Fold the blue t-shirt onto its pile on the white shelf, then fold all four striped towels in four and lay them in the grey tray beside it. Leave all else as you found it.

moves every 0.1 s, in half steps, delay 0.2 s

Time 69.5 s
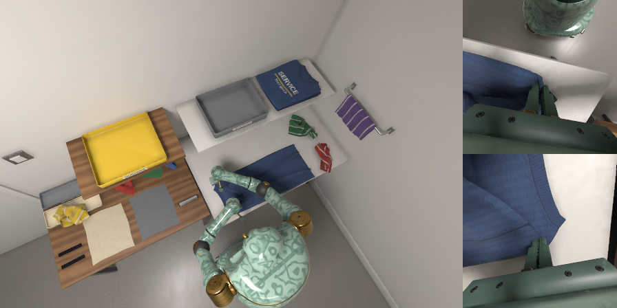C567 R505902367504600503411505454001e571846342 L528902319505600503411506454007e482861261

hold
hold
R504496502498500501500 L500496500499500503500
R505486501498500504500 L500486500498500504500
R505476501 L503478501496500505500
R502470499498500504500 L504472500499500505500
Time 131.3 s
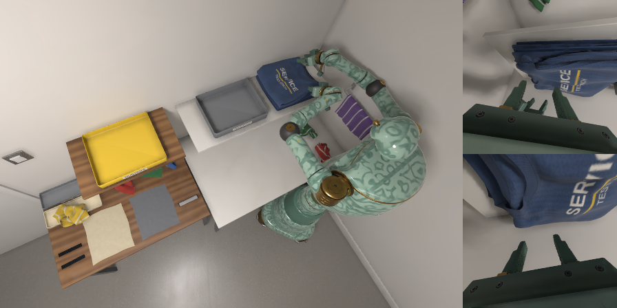C567 R620765520455567560420500440053e707747457 L631766467494569572401502490053e580740381

R508480447490500492500 L440480440480484498500
R515482447487504489500 L444484440481484495500
R520486447484504488500 L447486441481486495500e460476470
R521486444482504489496 L448488438481486495496
R522490443482506489500 L449488437480486493500
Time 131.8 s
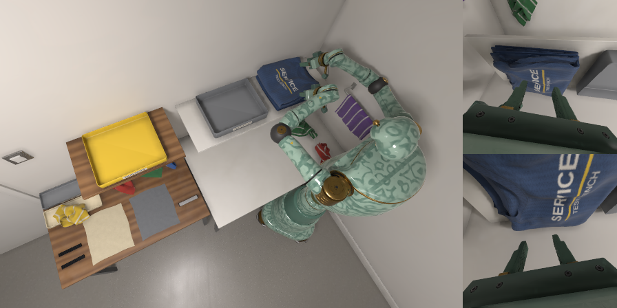C567 R621759505460574554420500441050e708743458 L614759451486580559403501475050e567731373

R526488441484506488500 L449488437480484493500
R528490437484504488500 L448492435480484493500
R529494434484504488500 L449494432483486494500
R532496432484504488500 L451496431483486494500
R533498437484504488497 L455498434481486495497
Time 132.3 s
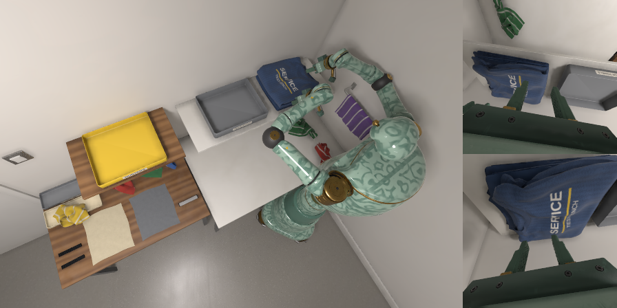C567 R627755490470584544417500444046e710737458 L600755435484589542407501462046e556723363

R521500460489504493500 L474500460486490496500
L489500485
hold
R500502500
hold
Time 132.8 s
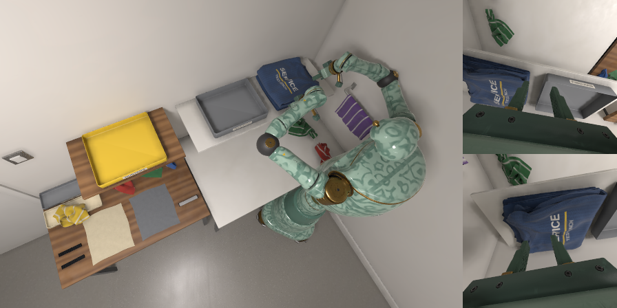C567 R633755478477590537415500447043e713731459 L591755422484594531411500454043e550718354

hold
R489500485497514502500 L479506503501490495500
R478502474490528503500 L455514510504480491500
R470502469490534503500 L443518510503478489500
R470502469490534503500 L445518509503478489500
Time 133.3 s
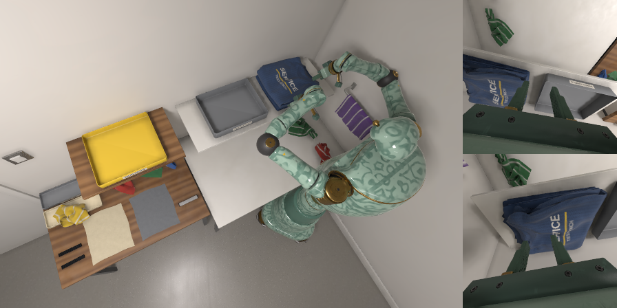C567 R632755477478591536413499450043e711730459 L589755423485594530413501452043e549719354

R475504468491534505500 L450516510503476489500
R477504469491534505500 L456514512503476489500
R477504469490534506500 L455514510504476491500
R476504470491532505500 L455514510504476491500
R476506470490532503500 L457514509503476489500
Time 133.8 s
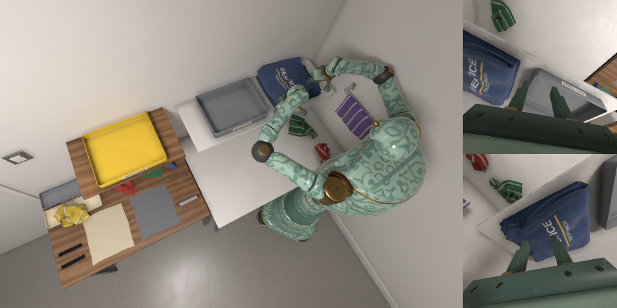C567 R625756468486593534402492481043e701724458 L575760426488595529426511434043e545725348

R476506470490534503500 L458512508505476488500
R477504472491534505500 L463510508506478490500
R478504471491532505500 L466510508504478491500
R480506470490534506500 L467510507503476489500
R480506470489534504500 L469510506503476489500
